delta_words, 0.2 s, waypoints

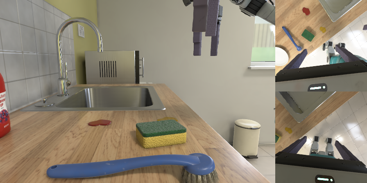R 257 -19 706, 0 100 0, 71 0 71, 128. L 151 -63 424, -2 100 5, 49 -3 87, 128. Camera 1085, 0 18 98, 100 1 0

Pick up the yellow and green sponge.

R right 0 L left 29 down 22 near 22 tipaway 1 ccw 11 tipright 1
